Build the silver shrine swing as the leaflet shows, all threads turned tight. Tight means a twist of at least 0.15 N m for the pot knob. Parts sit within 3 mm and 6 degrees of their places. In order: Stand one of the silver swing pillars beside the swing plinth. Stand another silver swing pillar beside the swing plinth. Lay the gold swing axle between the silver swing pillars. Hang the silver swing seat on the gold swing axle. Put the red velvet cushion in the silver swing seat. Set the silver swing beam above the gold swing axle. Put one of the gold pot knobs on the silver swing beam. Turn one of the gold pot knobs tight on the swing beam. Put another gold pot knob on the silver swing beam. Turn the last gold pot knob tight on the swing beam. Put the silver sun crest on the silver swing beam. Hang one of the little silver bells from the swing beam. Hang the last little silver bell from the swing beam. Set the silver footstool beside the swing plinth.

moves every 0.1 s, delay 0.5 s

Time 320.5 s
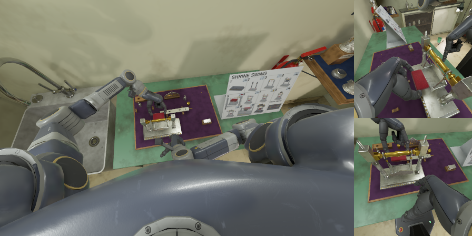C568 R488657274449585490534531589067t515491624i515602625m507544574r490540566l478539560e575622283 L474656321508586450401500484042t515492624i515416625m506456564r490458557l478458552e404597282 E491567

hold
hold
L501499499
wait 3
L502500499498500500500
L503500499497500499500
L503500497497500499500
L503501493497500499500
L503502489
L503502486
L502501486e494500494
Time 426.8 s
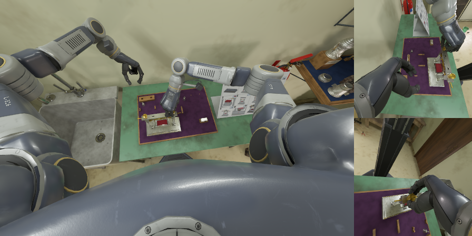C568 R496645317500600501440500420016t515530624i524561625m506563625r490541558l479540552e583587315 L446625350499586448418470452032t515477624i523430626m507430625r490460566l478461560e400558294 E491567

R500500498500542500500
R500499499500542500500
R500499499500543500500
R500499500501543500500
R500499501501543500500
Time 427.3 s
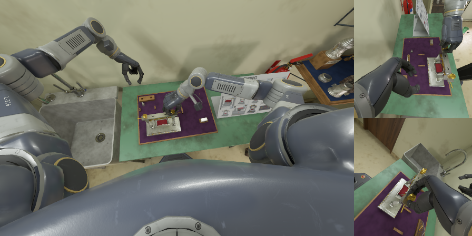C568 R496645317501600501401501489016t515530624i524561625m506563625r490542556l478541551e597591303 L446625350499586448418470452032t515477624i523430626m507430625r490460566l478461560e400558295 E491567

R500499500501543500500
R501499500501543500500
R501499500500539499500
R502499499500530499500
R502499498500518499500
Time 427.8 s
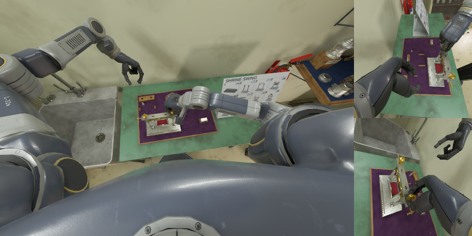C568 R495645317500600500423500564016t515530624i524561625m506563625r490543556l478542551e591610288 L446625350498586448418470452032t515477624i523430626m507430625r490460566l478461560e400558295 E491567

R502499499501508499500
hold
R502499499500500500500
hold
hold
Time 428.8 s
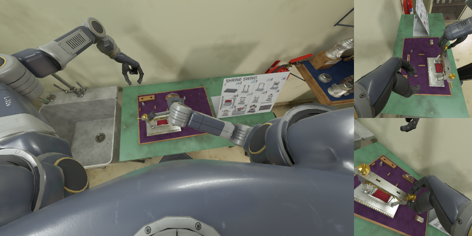C568 R496645317500600500484500599017t515530624i524561626m506563625r490543556l478542551e572624279 L446625350499586448418470452032t515477624i523430626m507430625r490460566l478461560e400558295 E491567

R501500498t500495500i500507500m500505500r500499502l500499501
R501500498500493500500i500506500r500496504l501497503
R501500499500482500500t500498500r500499505l500499504e522490509
R501499500500470500500r500499503l501499503
R501500499500462500500r500500506l501500506
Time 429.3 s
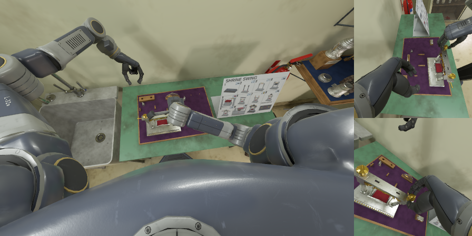C568 R496644317500600500488500599023t515527624i524564626m507566625r490543556l478542551e570625279 L446625350499586448418470452032t515477624i523430626m507430625r490460566l478461560e400559295 E491567

R501500498500458500500e543466521
R501500498500457500500r500499505
R500500498500457500500r500500502
R499499498499458501500
R500499499499458501500
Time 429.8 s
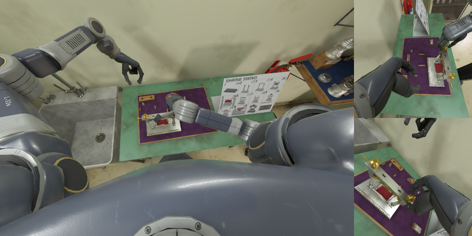C568 R496645317500600501449500586031t515524624i524570626m507569625r490541561l478540555e584617284 L446625351499586448418470452032t515477624i523430626m507430625r490460566l478461560e400558295 E491567

R500499500500458500500
R499499500500458500500
R499498499500457501500
R499498498499457501500
R499499498499457501500
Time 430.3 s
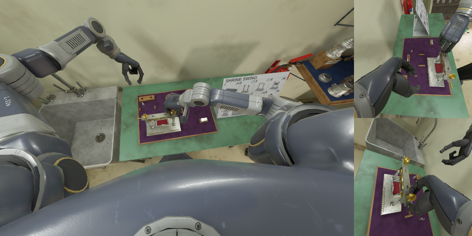C568 R496645317501600500402501522031t515524624i524570626m507569625r490540566l479540559e598593300 L446625350499586448418470452032t515477624i523430626m507430625r490460566l478461560e400558295 E491567

R500499498500457500500
R500499498500458500500
R500499498500458500500e461491521
R500500499500458500500
R501500499500458500500
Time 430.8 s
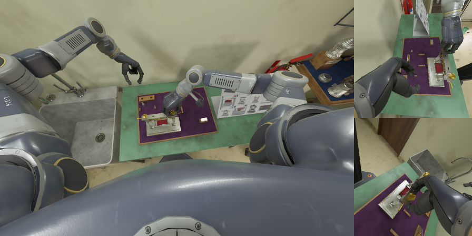C568 R496645317500600500417500444031t515524624i524570626m507569625r490540566l479540559e589585312 L446625350498586448418470452032t515477624i523430626m507430625r490460566l478461560e400558295 E491567

R501500498501457500500e459488514
R501499499501457500500
R501499499500460499500
R501500499500467499500e469490505
R501500499501476500500
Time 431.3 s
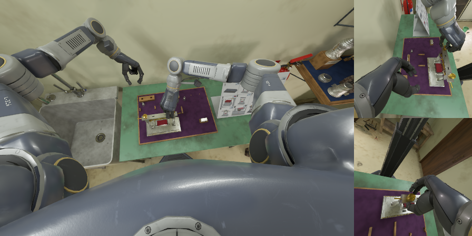C568 R496645317500600500484500401031t515524624i524570626m507569625r490540566l479540559e568582322 L446625350498586448418470452032t515477624i523430626m507430625r490460566l478461560e400559294 E491567

R501499499501488500500
hold
R502500499500500500500
hold
Rt500503501i500494500m500495500
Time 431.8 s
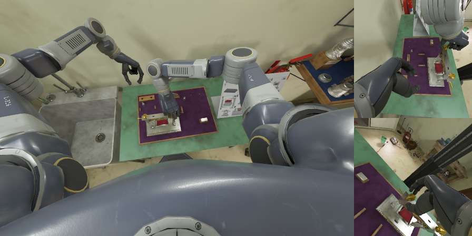C568 R496645317500600501549501413031t515524624i524570626m507569625r490540566l479540559e552575326 L446625350499586448418470452032t515477624i523430626m507430625r490460566l478461560e401558294 E491567

R501500499500499500500t500504501i500493500
R501499499500498500500t500504500i500493499m500495500
R501499499500498500500t500506500i500493500m500494500
R501499499500498500500t500506500i500494500m500495500
R501500499500498500500t500502500i500495500m500497500
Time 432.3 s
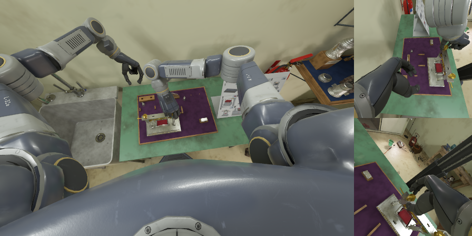C568 R496645317500600501552501414030t515524624i524569626m507569625r490540566l479540559e551575326 L446625350499586448418470452032t515477624i523430626m507430625r490460566l478461560e400558294 E491567

R501500499500498500500t500504499i499498499m500498499
R500500499500498500500t501510497i499496498m499496498r500500498l500500498
Rt501516495i498494497m499494497r500500497
R501500499500507500500m499493497l501500497
R501500499501518500500t501516496i498492498m500492497r500500497
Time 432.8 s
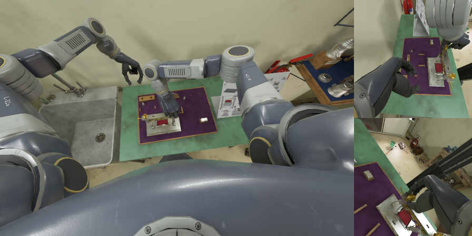C568 R496644317500600500555500417018t515528625i525561626m507562626r490540566l479540559e550575326 L446625350499586448418470452032t515477624i523430626m507430625r490460566l478461560e400558295 E491567

R501500499501530501500t502515496m500491497r500500497l501501498e523506498
R501499498500539501500l500500498
R501500499500542501500i499492497r500500497l500500498e536512492
R501500499500542501500
R501500499500542500500r500501497l500501498e539510487
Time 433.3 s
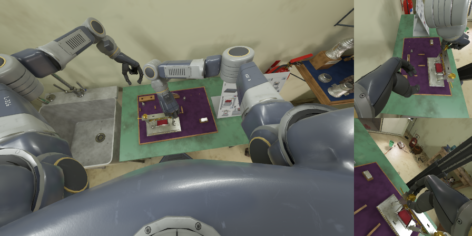C568 R496645317500600501546501411016t515530624i524561625m506562626r490540563l479540556e552576326 L446625350499586448418470452032t515477624i523430626m507430625r490460566l478461560e401558294 E491567

R501500499500543500500
R501500499500543501500e538508482
R501500499500542501500r500501498l500501498
R501500499500542500500
R501500499500542500500e529502480
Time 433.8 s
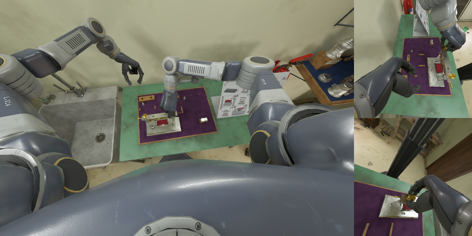C568 R496644317500600501469501405016t515530625i524560625m506562626r490540559l479540554e572582321 L446625350499586448418470452032t515477624i523430626m507430625r490460566l478461560e400558294 E491567

R501500499500542500500r499502499
R501500500500542500500
R501500499500542500500
R501500498500541500500
R500500499500541500500
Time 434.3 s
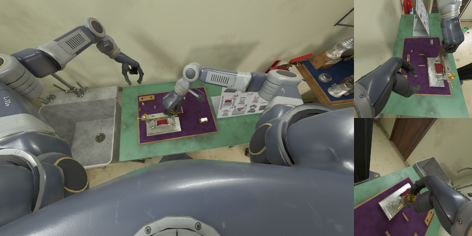C568 R495645317500600501410500457016t515530625i524560625m506562626r490542556l478542551e592585310 L446625350499586448418470452032t515477624i523430626m507430625r490460566l478461560e400558295 E491567

R500500500500542500500
R500500500501543500500
R501500500501544500500
R501499500501544500500
R501499500500542499500
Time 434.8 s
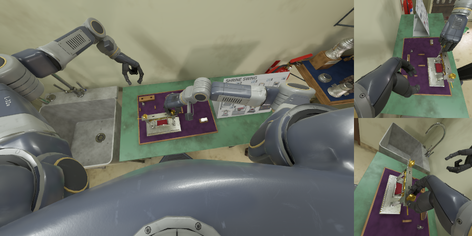C568 R496645317500600500406500534016t515530625i524560625m506562626r490543556l478542551e598593300 L446625350499586448418470452032t515477624i523430626m507430625r490460566l478461560e400559295 E491567

R501500500500534499500
R501500499500525499500
R502499499501514499500
R502499499501505500500
hold
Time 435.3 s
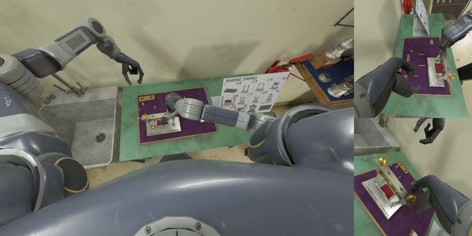C568 R496645317499600500461499592016t515530625i524560625m506562626r490543556l478542551e582618285 L446625350499586448418470452032t515477624i523430626m507430625r490460566l478461560e400559295 E491567

hold
R501499499500500500500t501509498i499496499m500495498
R501499499500501500500t500501500i500499500m500499500
R501499499500502500500t500499500i500501500m500501500
R501500499500503500500t500498500i500503500m500503500
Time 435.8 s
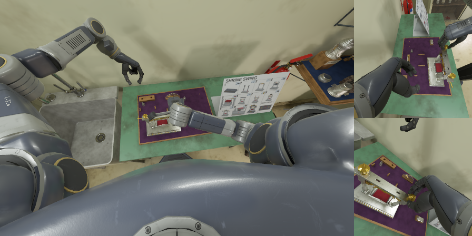C568 R496645317500600501485499599016t515530625i524560625m506562626r490543556l478542551e574622282 L446625350499586448418470452032t515477624i523430626m507430625r490460566l478461560e401559295 E491567

R501500499500503500500t500497500i500504500m500504500
R501500499500501500500t500494500i500508500m500508500r500499502l500499501
R501500499500492500500m500506500r500498504l500498504e510495507
R500500499500481500500t500498499m500504499r501497505l501497504
R501499499500470500500r500499506l501499505
R501499499500462500500
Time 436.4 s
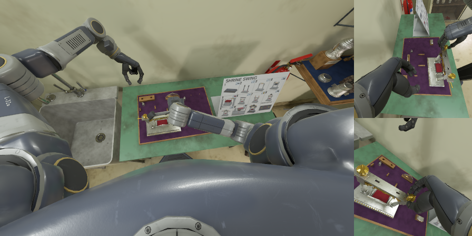C568 R496645317500600501488499599021t515527625i524562626m506564626r490543556l478542551e572623282 L446625350499586448418470452032t515477624i523430626m507430625r490460566l478461560e400559295 E491567

R501500498500458500500i499500500r500500504l500500503e541463520
R501500498500457500500m500499500r500500502
R501500498500458500500r500500502l500500502
R500500498499458500500r500500502
R499500499499458500500
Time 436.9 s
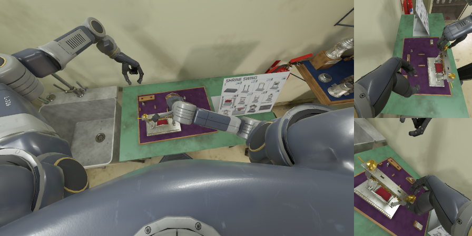C568 R496644317500600501456500590032t515523624i524570626m506570625r490540562l479539556e585615287 L446625350499586448418470452032t515477624i523430626m507430625r490460566l478461560e400558295 E491567

R499498500500459501500
R500498500500461501500
R500499499500461500500
R499499498500460500500
R499499498499458501500
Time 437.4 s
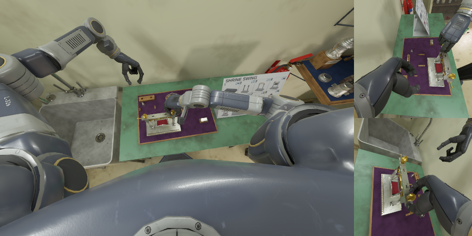C568 R496645317501600500404501530031t515523624i523570626m506570625r490541566l478539559e598589303 L446625350498586448418470452032t515477624i523430626m507430625r490460566l478461560e400558295 E491567

R499499498499457501500
R500499498500458500500
R500500498500458500500e463493520
R500500499500457500500
R501499499501457499500
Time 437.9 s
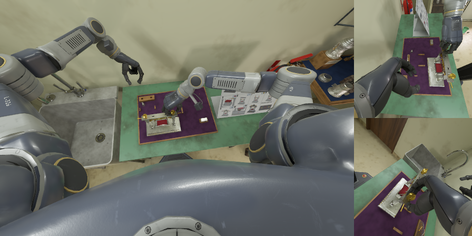C568 R496645317501600501411501455031t515523624i523570626m506570625r490540566l478539559e590581313 L446625350498586448418470452032t515477624i523430626m507430625r490460566l478461560e400558295 E491567

R501499499501458499500e458489514
R501500499500458500500
R501500498500458500500
R501499499500465500500e468490505
R501499499500474499500
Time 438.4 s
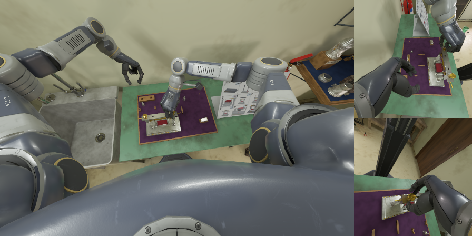C568 R496645317500600500472500404031t515523624i523570626m506570625r490540566l478539559e569579323 L446625350498586448418470452032t515477624i523430626m507430625r490460566l478461560e400558294 E491567

R501500499501484499500
hold
hold
hold
hold
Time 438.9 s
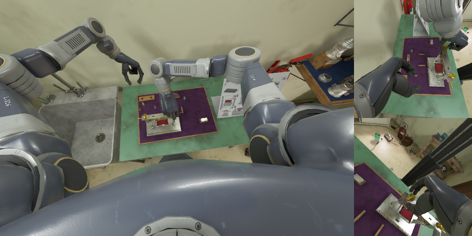C568 R496645317500600500543500410031t515523624i523570626m506570625r490540566l478539559e552574326 L446625350499586448418470452032t515477624i523430626m507430625r490460566l478461560e400558294 E491567

R501499499500499501500t500504500i500494500m500495500
R501499499500498501500
R501500499500498500500i500494500m500495500
R501500499500498500500t500503501i500494500m500495500
R501500499500498500500t500503501i500494500m500495500
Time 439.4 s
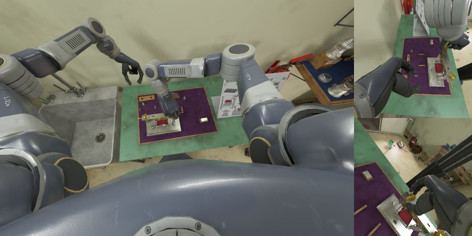C568 R496645317500600501552501414031t515523624i523570626m506570625r490540566l478539559e550574326 L446625350499586448418470452032t515477624i523430626m507430625r490460566l478461560e400558294 E491567

R501499499500498500500t500504500i500496500m500495500
R501499499500497500500t500503499i500497499m500499499
R501500499500499500500t501509497i499496498m500497498r500500498l501500499
R501500499500508500500t501514496i499493497m500495497r500500497l501500497
R501499499500518500500t501516495i499492497m500494497
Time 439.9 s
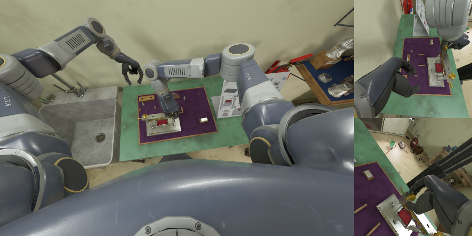C568 R496645317500600501555501416020t515527625i524562626m506563625r490540566l478539559e550574327 L446625350499586448418470452032t515477624i523430626m507430625r490460566l478461560e400558294 E491567

R501499498500530500500r500500497e521506498
R501499498500539501500t502515496m499493498r500500497l501500498
R501499499500542501500l501501498e536508494
R501499499500542500500t503514496r500500497l500501498
R500499499500542500500m500493497l500500498
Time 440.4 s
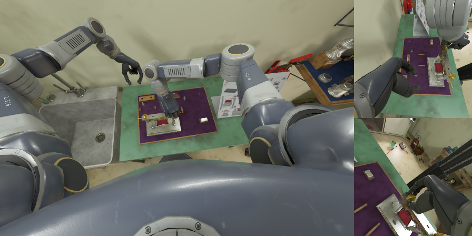C568 R496645317500600500549500413017t515529624i524560625m506562625r490540564l479539557e552575326 L446625350499586448418470452032t515477624i523430626m507430625r490460566l478461560e401558294 E491567

R500499499500542501500t504514496r500500497l500500498e540508485
R501499499501543501500
R501499499501543500500e537504481
R501499499500542500500i498492498r500501498l500501499
R501499499500542500500e529498483
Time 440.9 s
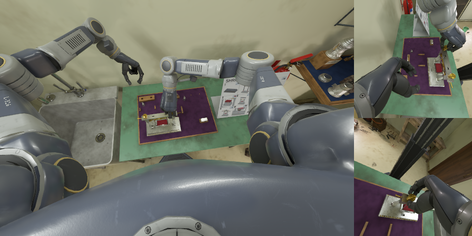C568 R496645317500600500477500403016t514530624i524560625m506562626r490540560l479540554e572580322 L446625350499586448418470452032t515477624i523430626m507430625r490460566l478461560e400558294 E491567

R501500499500542500500
R501500499501540500500r499501499l500501499e520503484
R501500499501539500500e515518479
R501500499500539500500
R501500499500540500500r500502499e501537474
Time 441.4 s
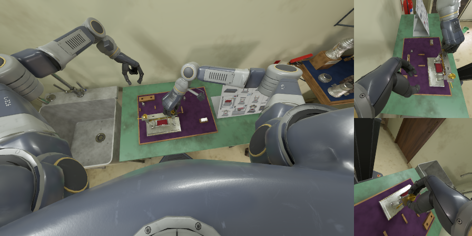C568 R495645317500600500413500450016t515529624i524560626m506562625r490541557l479541552e592582312 L446625350499586448418470452032t515477624i523430626m507430625r490460566l478461560e400559294 E491567

R500500499500542500500
R500499500501543500500
R500499500501543500500
R500499500501543500500
R501499500500543499500e458536484
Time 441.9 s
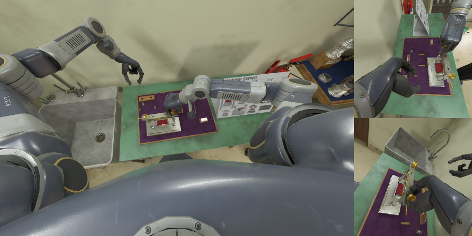C568 R496645317500600500403500524016t515530624i524560626m506562625r490542556l478542551e598592300 L446625350499586448418470452032t515477624i523430626m507430625r490460566l478461560e400558295 E491567

R501499499500536499500
R501499499500527499500
R501499498500516499500
hold
R502499499501501500500
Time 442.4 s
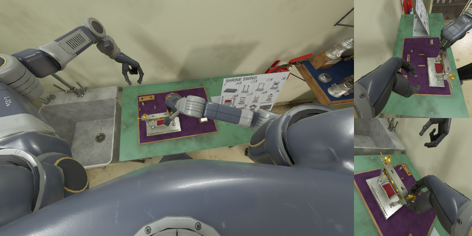C568 R495645317499600500451499587016t515529624i524560626m506561625r490543556l478542551e582617286 L446625350498586448418470452032t515477624i523430626m507430625r490460566l478461560e400559295 E491567

hold
R501499499
Rt502513496
Rt501506499i499496499m500497499
R501499499500501500500t500499500i500501500m500501500
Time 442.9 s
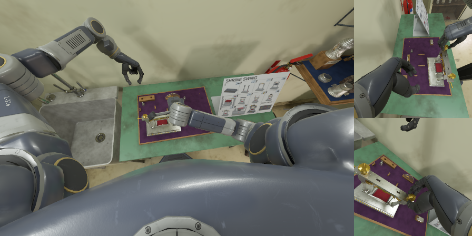C568 R496645317500600500484500599016t515529624i524560626m506561625r490543556l478542551e574622283 L446625350499586448418470452032t515477624i523430626m507430625r490460566l478461560e400558295 E491567

R501499499500502500500t500498500i500502500m500502500
R501499499500503500500t500497500i500503500m500503500
R501500499500503500500t500497500i500504500m500504500
Rt500495500i500508500m500506500r500499502l500499501
R500500498500495500500t500497500m500505500r500498506l501498505
R500500498500485500500t500499500r500498504l500498504
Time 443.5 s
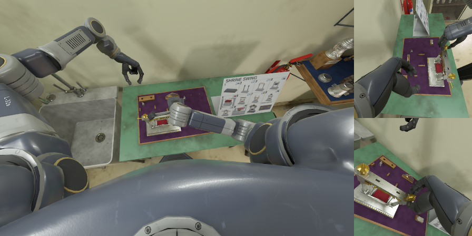C568 R496645317500600501486499599020t515527624i524562626m506563625r490543556l478542551e573622283 L446625350499586448418470452032t515477624i523430626m507430625r490460566l478461560e400558295 E491567

R501499499500474500500r500497504l501498506
R501499499500464500500i500500499r500498504e540472517
R501500499500459500500l501499504
R501500499500458500500
R501500498499457500500r500500502
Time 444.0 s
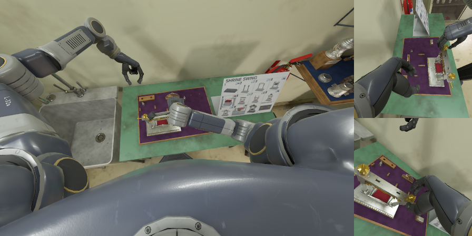C568 R496645317500600501478499598032t515523624i524570626m507569625r490541560l478540555e576621283 L446625351499586448418470452032t515477624i523430626m507430625r490460566l478461560e401559295 E491567

R500500498499457500500
R500499499500459500500
R500499499500460501500r500501501
R500499500500461501500
R499498500500462500500e487483520
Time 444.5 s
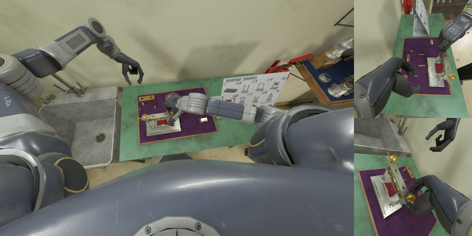C568 R496645317501600501417500556031t515523624i524570625m507570625r490539564l479539559e595602295 L446625350499586448418470452032t515477624i523430626m507430625r490460566l478461560e400559295 E491567

R499498499500461500500
R499499498499459500500
R499499498499458500500
R500499498500457500500e467499519
R500500498500457500500
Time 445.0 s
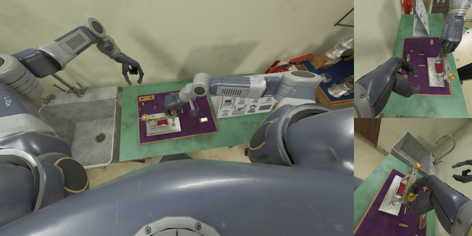C568 R496645317501600501401501483031t515523624i524570625m507570625r490540566l479539559e596580310 L446625350498586448418470452032t515477624i523430626m507430625r490460566l478461560e400558295 E491567

R500500499500458500500e461493519
R501500498500458500500
R501499499500458500500e458489515
R501499499500458500500
R501500499501458500500
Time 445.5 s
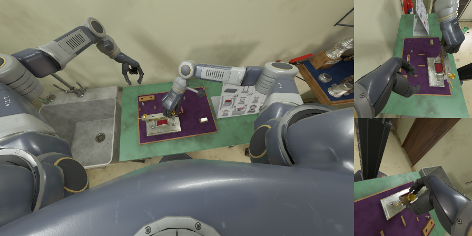C568 R496645317500600501444501417031t515523624i524570625m507570625r490540566l479539559e580581319 L446625350498586448418470452032t515477624i523430626m507430625r490460566l478461560e400558294 E491567

R501500499501461499500e464490506
R501500499500469499500
R501499499500480500500
R501500499500491500500
hold
